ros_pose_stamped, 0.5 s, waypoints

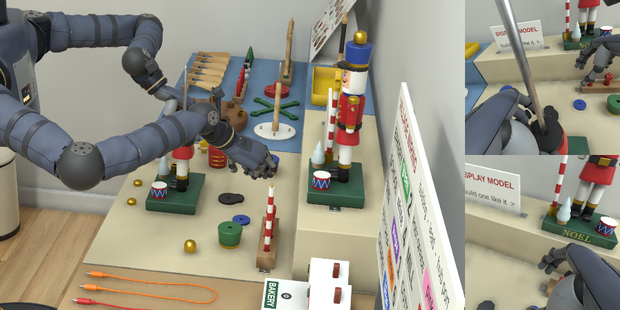R 671 -78 143, 3 47 -88, 100 -7 0, 59, tips 15 9 124, 23 83 125, 6 83 126, -10 40 66, -21 39 59. L 503 27 170, 14 -43 -89, -95 -32 0, 37, tips 16 -10 124, 15 -79 125, 6 -45 63, -10 -43 56, -22 -42 50. Base. Camera 668 -1728 953, -2 90 -42, 100 5 5
right_pose: {position: {x: 0.6709, y: -0.0779, z: 0.1427}, orientation: {x: -0.710, y: -0.662, z: -0.176, w: 0.166}}
right_gripper: {position: 0.0592}
right_thumb: {thumb_x: 0.0152, thumb_y: 0.0093, thumb_z: 0.1243}
right_index: {index_x: 0.0234, index_y: 0.0835, index_z: 0.1255}
right_middle: {middle_x: 0.0060, middle_y: 0.0835, middle_z: 0.1255}
right_ring: {ring_x: -0.0097, ring_y: 0.0404, ring_z: 0.0657}
right_little: {little_x: -0.0214, little_y: 0.0387, little_z: 0.0594}
left_pose: {position: {x: 0.5029, y: 0.0266, z: 0.1697}, orientation: {x: 0.791, y: -0.566, z: 0.188, w: 0.137}}
left_gripper: {position: 0.0368}
left_thumb: {thumb_x: 0.0156, thumb_y: -0.0102, thumb_z: 0.1245}
left_index: {index_x: 0.0150, index_y: -0.0793, index_z: 0.1252}
left_middle: {middle_x: 0.0064, middle_y: -0.0448, middle_z: 0.0630}
left_ring: {ring_x: -0.0101, ring_y: -0.0434, ring_z: 0.0556}
left_little: {little_x: -0.0219, little_y: -0.0419, little_z: 0.0505}
base: {forward: 0.0000, left: 0.0000, turn_left: 0.000}

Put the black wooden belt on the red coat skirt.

right_pose: {position: {x: 0.6710, y: -0.0782, z: 0.1430}, orientation: {x: -0.710, y: -0.662, z: -0.176, w: 0.166}}
right_gripper: {position: 0.0596}
right_thumb: {thumb_x: 0.0153, thumb_y: 0.0089, thumb_z: 0.1243}
right_index: {index_x: 0.0234, index_y: 0.0837, index_z: 0.1255}
right_middle: {middle_x: 0.0060, middle_y: 0.0836, middle_z: 0.1256}
right_ring: {ring_x: -0.0097, ring_y: 0.0404, ring_z: 0.0659}
right_little: {little_x: -0.0205, little_y: 0.0387, little_z: 0.0587}
left_pose: {position: {x: 0.5028, y: 0.0498, z: 0.2014}, orientation: {x: 0.750, y: -0.620, z: 0.177, w: 0.150}}
left_gripper: {position: 0.0461}
left_thumb: {thumb_x: 0.0155, thumb_y: -0.0049, thumb_z: 0.1245}
left_index: {index_x: 0.0150, index_y: -0.0889, index_z: 0.1252}
left_middle: {middle_x: 0.0064, middle_y: -0.0425, middle_z: 0.0721}
left_ring: {ring_x: -0.0100, ring_y: -0.0408, ring_z: 0.0635}
left_little: {little_x: -0.0210, little_y: -0.0393, little_z: 0.0573}
